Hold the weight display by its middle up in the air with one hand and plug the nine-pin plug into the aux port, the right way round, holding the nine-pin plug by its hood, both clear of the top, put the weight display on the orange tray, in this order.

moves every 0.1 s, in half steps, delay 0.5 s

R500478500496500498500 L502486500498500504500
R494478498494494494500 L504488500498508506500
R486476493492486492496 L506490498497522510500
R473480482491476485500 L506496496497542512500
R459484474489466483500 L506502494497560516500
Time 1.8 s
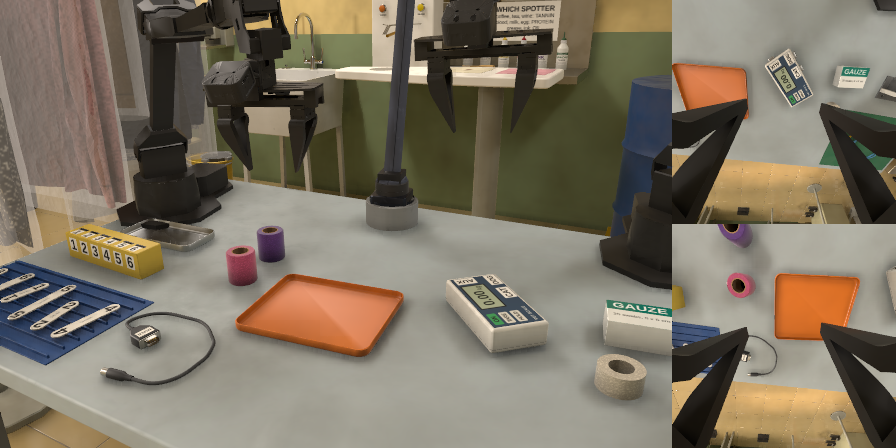C521 R478549435499600501594501465066 L543535422501600500594499465066

R450484467487460479500 L504506492495572518500
R446484465485458479495 L504512492493576520500
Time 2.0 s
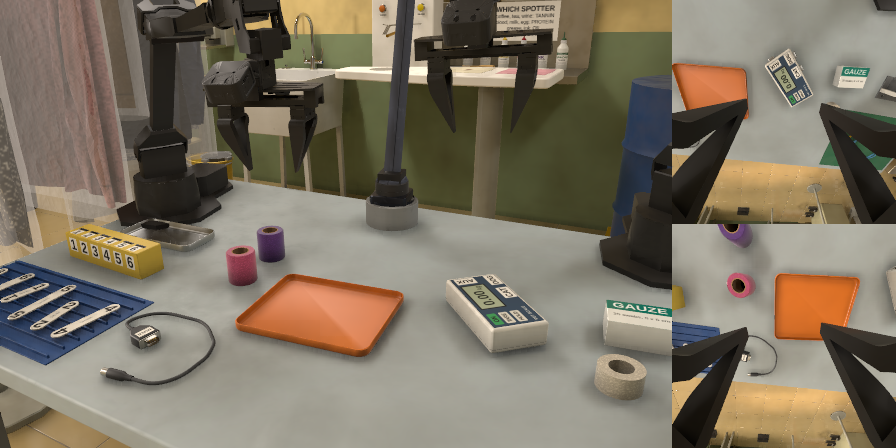C521 R478549435499600501594501465066 L543535422501600500594499465066

R444486465483456479500 L504514492493578520500
R442488467481456479500 L504514492491578518500
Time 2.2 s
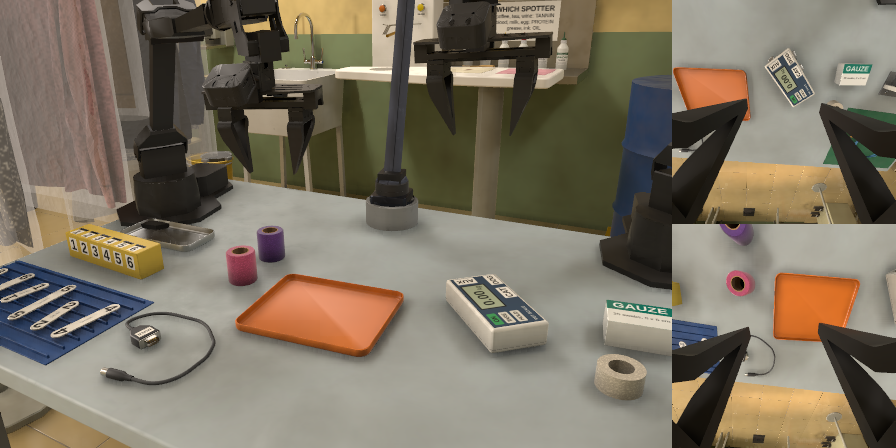C521 R477550434501600502596500471062 L542537422501600500590500456066

R440488466477456479500 L507514490491578518500
R438486466475458481495 L509514490489578517500
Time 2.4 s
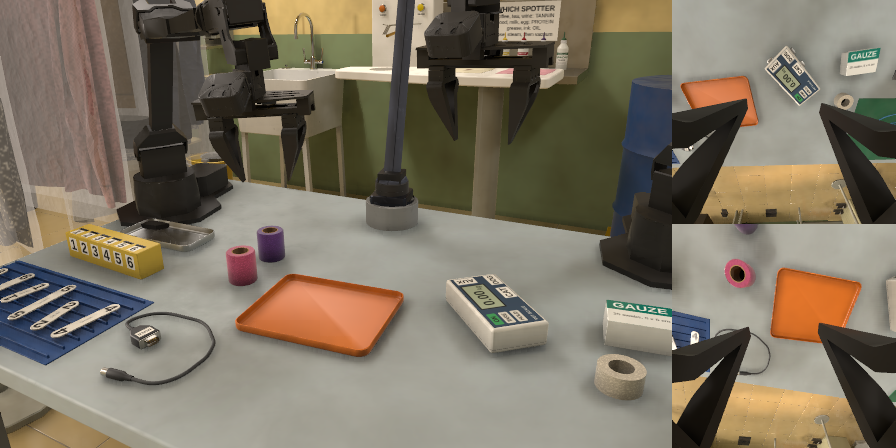C521 R475552432503600502598497479062 L543538421499600501582501443066

R436486466473458482500 L509514490487578519500
R434488468471458484497 L509514490485578519500
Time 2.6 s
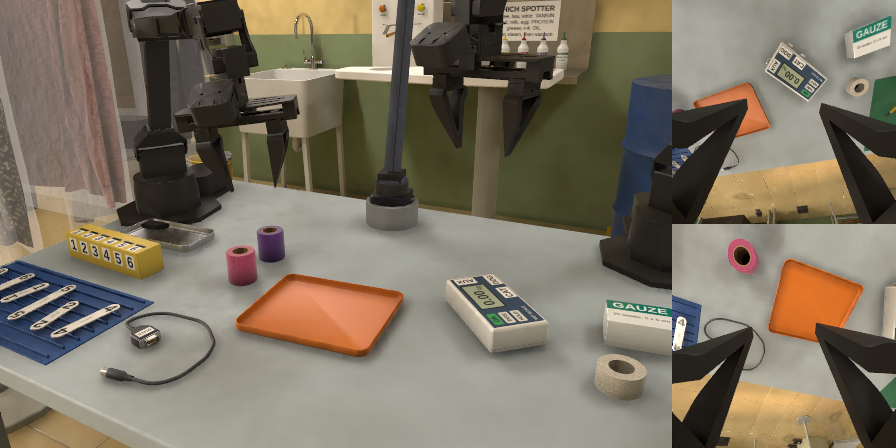C521 R470555428509600501599491495057 L542542421495600500564503423066

R432488470469458484500 L509514490483578519500
R430486470467460486497 L510514493483578517500
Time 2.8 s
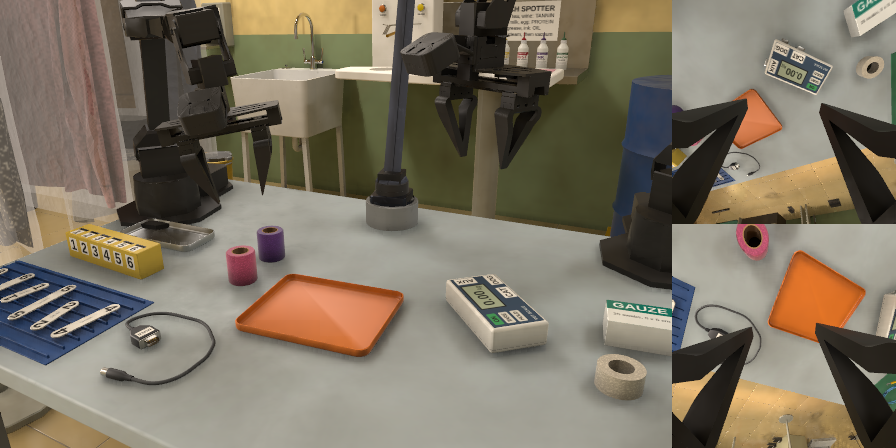C521 R467556426513599500599487505057 L542544420493600500550504413066

R426486472465462488500 L512514493481578517500
R424486471463462490497 L512514493481578517500
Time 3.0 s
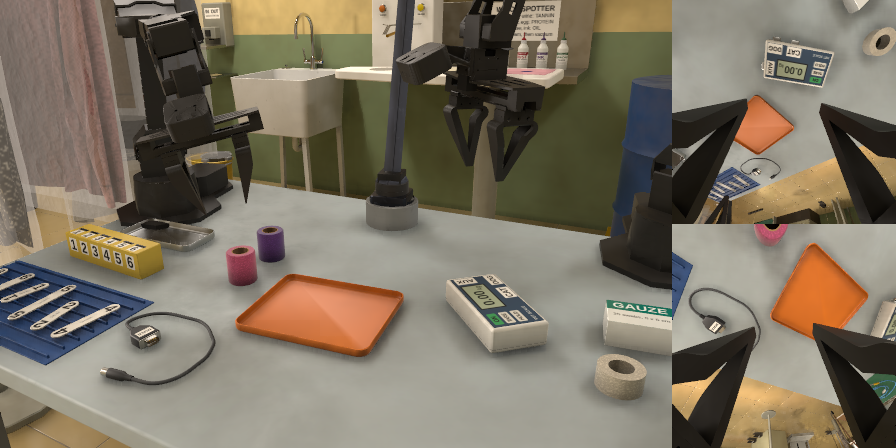C521 R462559424517598498597483518052 L543547419490600500529503404066

R419486473460462494500 L512514493479578517500
R417486477460464496497 L514514493477576517500
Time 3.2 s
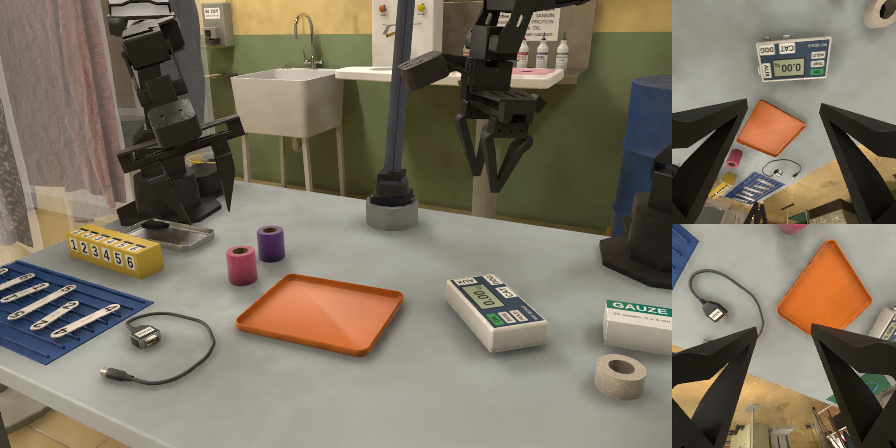C521 R457561421521598495593481531049 L543550419487599500507501400066

R417496481460466498500 L514514493475576515500
R419508483460468500500 L515516491475576515500
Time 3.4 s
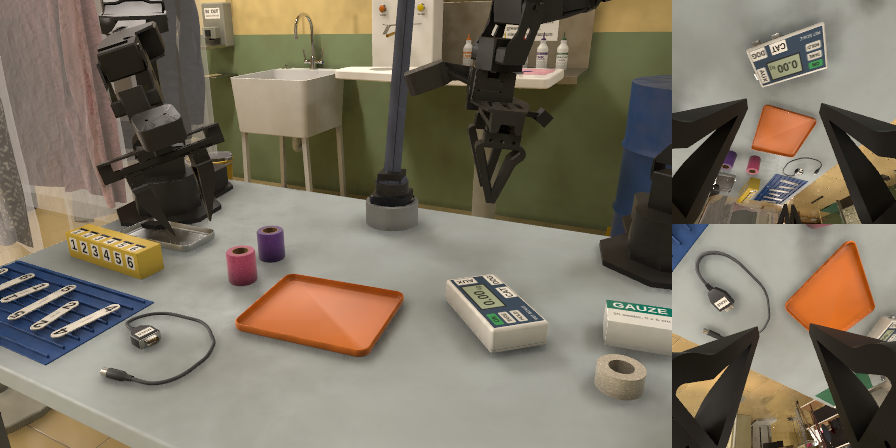C521 R452563419525596492588480543046 L544553418484599499485497401066

R431532486466474502500 L515518491473576514500
R449556489476484501500 L515524491471574514500
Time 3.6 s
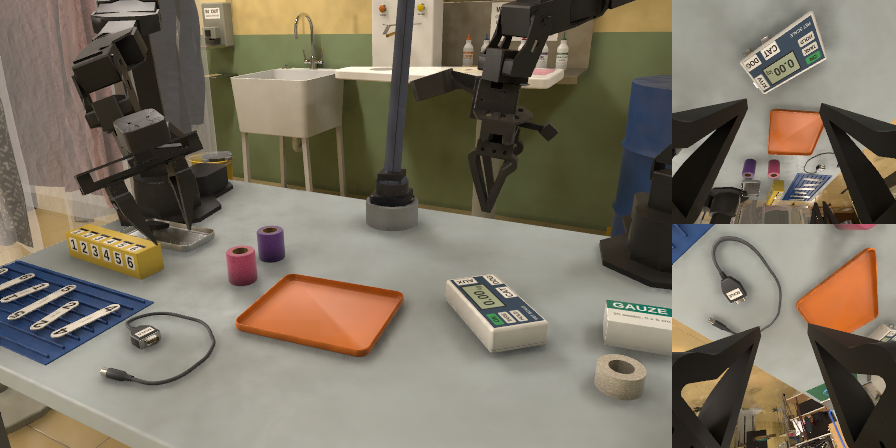C521 R445566416530595487580483557043 L545557417481598499458490410066

R472570492486492501500 L514548493473568510500
R492580494 L514582493478560507500
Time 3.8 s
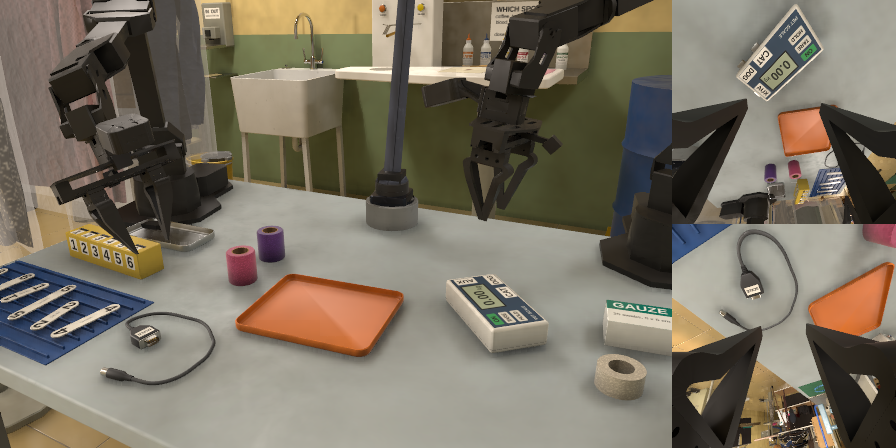C521 R440567415531593483575486565040 L546559417478598498444486418066

R502580496 L512598495486544503500
R504564498 L508598496
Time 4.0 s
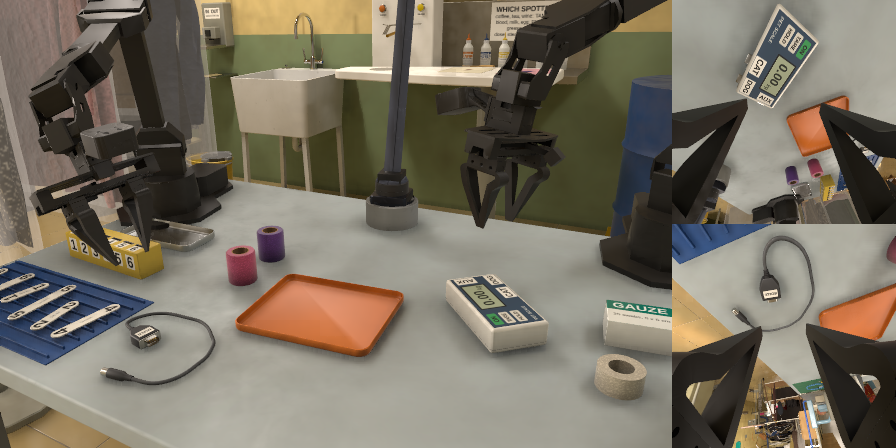C521 R434571414533592479568492573040 L547562416476597497428480433066

R504542500 L506576498498510500500
R504522500
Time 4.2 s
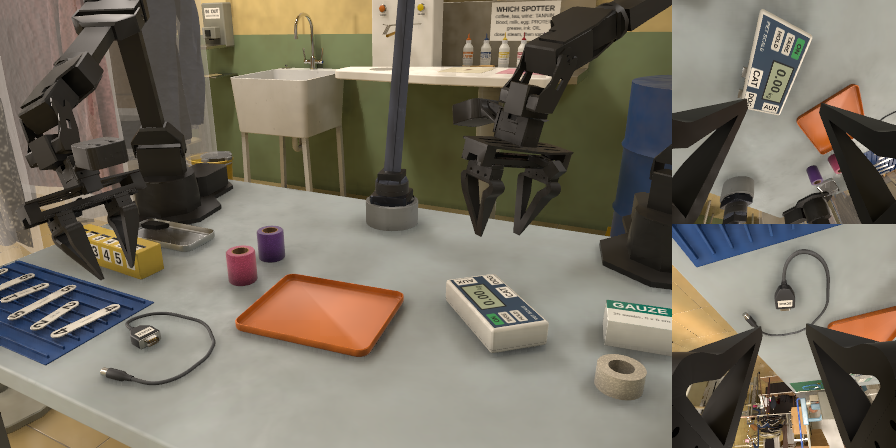C521 R430577413534590474564498577040 L548567416473596495414474456066

L502520500
hold
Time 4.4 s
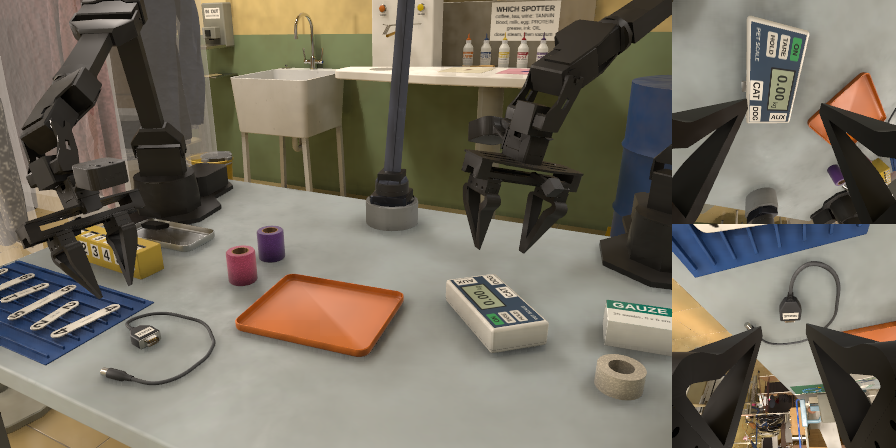C521 R430584413534590474564499577040 L549574415471595494409470471066

hold
R508496494 L502486496498498506500
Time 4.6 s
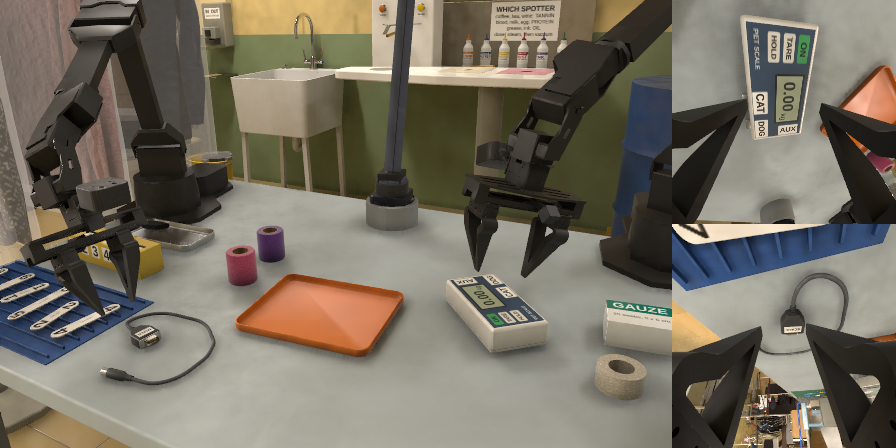C521 R430588413534590474564498577040 L550580415471595495408470475066

R515494487498500502500 L508464494493496514500
R525496481498502504500 L508474494
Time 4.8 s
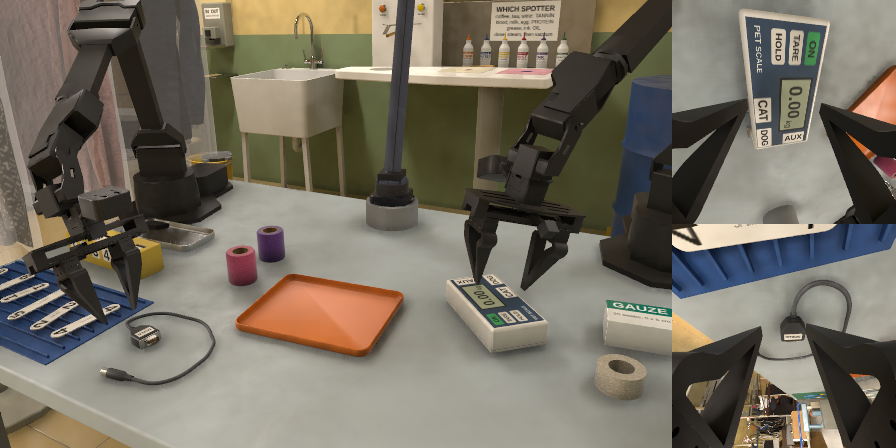C521 R430590413534590474564498577040 L550583415471595495408470476066

R535496476 L504500496496498508500
R537500476496502504500 L496526498500500500500
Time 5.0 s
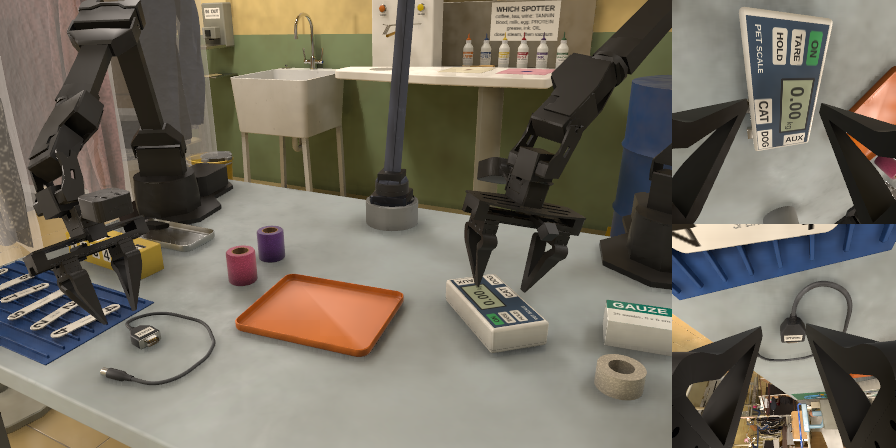C521 R430590413534590474564498577040 L550584415471595495408470476066

R533506478 L488532495500500494500
R523508479 L482534495
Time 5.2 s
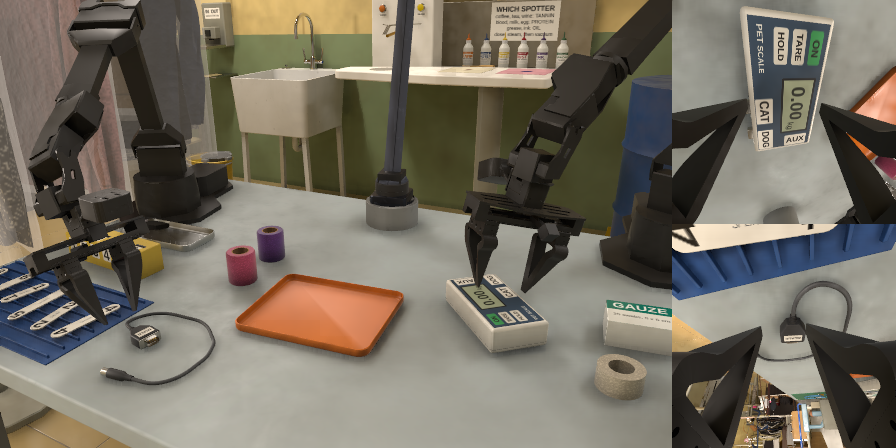C521 R430590413534590474564498577040 L550584415471595495408470476066

R517508481 L476526493
R511502483 L475516490
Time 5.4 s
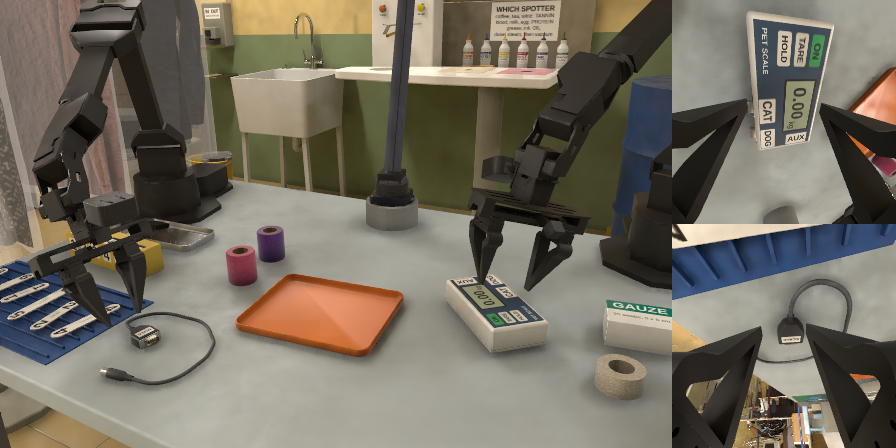C521 R431591412533591475565498576040 L551583415468595493409468475066

hold
hold
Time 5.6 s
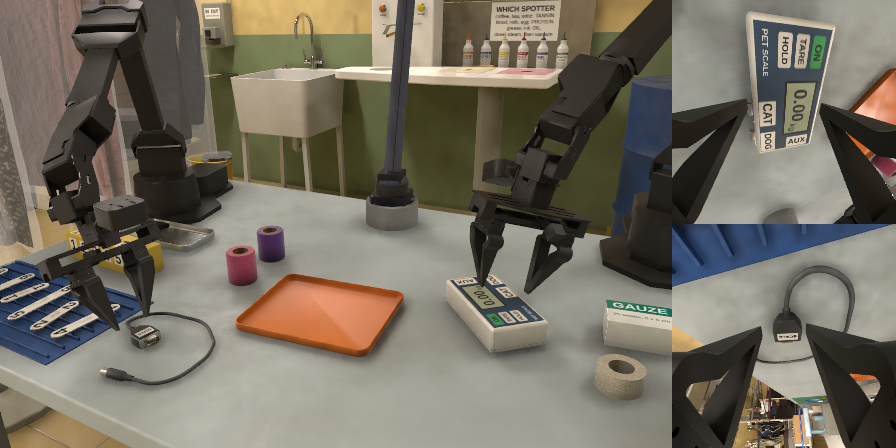C521 R435592411531591474565499576040 L551586415470595494408469475066

hold
R505484486494500498500 L492502496
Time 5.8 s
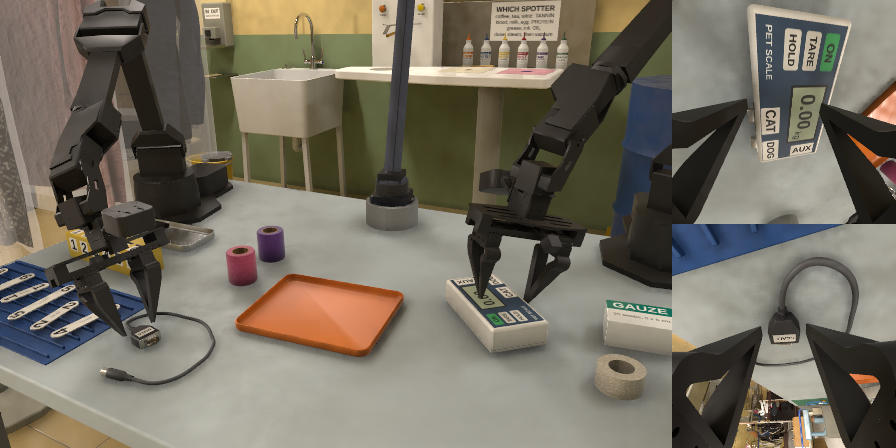C521 R436594411531592475565499576040 L551589415472596494408471475066

R503472488492500498500 L492506498
R501460488490500497460 L490512497500498500500
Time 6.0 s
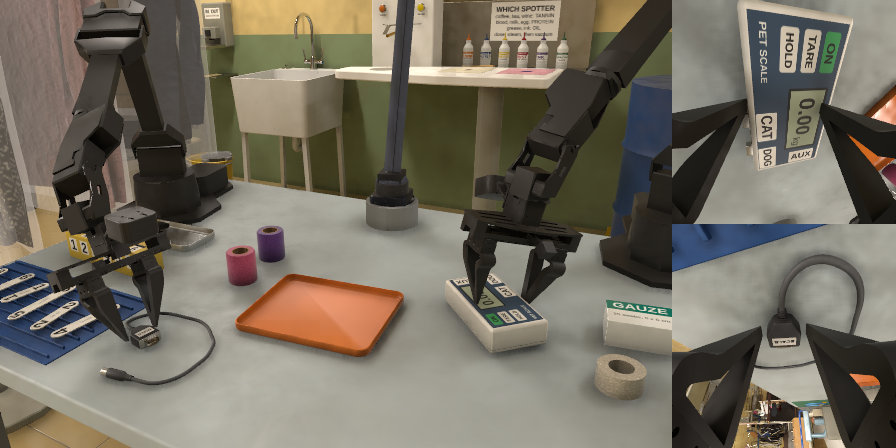C521 R436595410531592475565499576040 L550589414471596494408471475066

R499458488 L482516495503500488500
R497458490490502499500 L470518492508500474497
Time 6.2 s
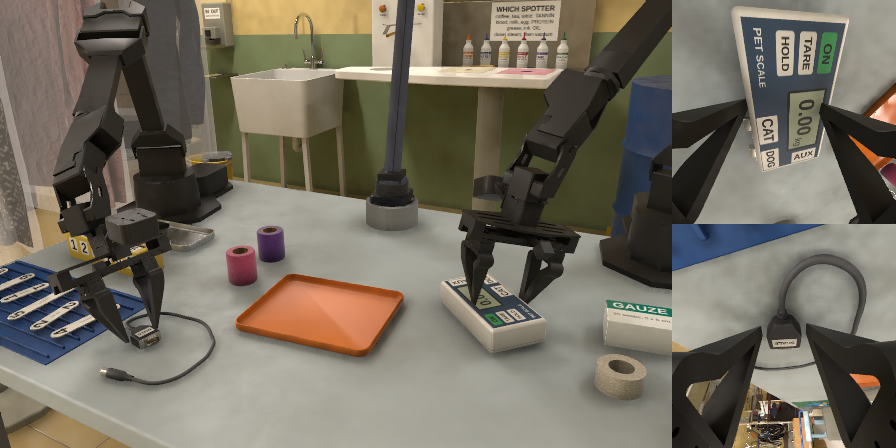C521 R437595410531592475565499576040 L549589414471596494408470475066

L468516492510500459500
L474512494513500453500
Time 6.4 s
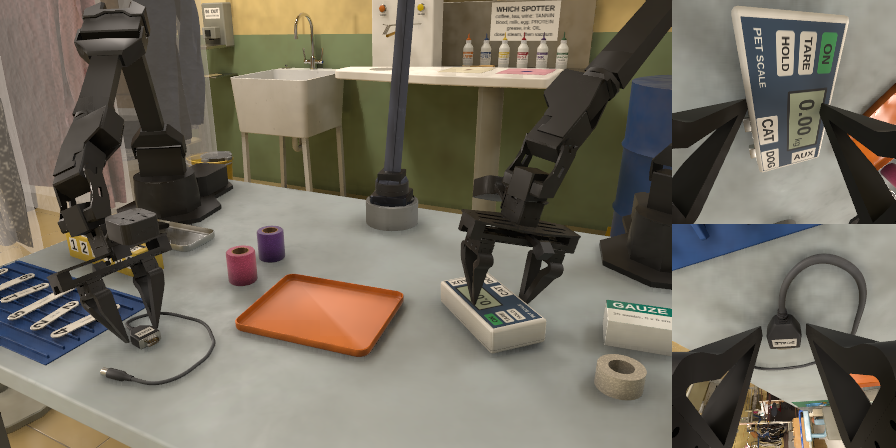C521 R437595410531592474565499576040 L549589414471596494408470475066

L484514497510500461500
R499458490
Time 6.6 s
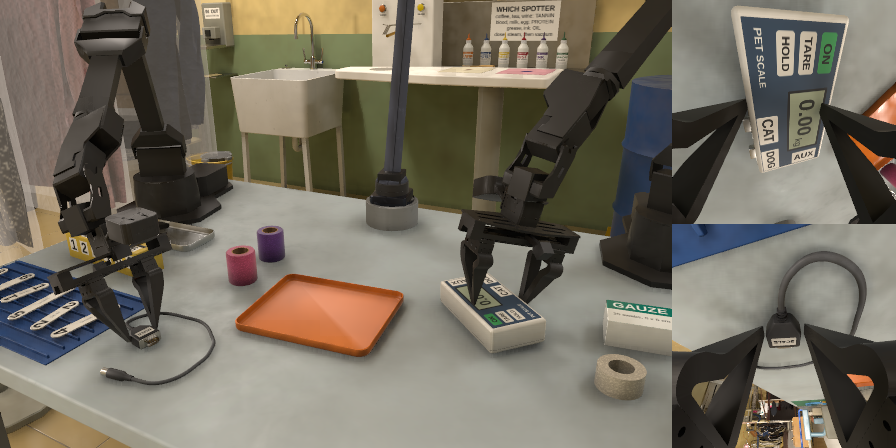C521 R437595410532591474565499576032 L549589414471595493408470475066

hold
hold
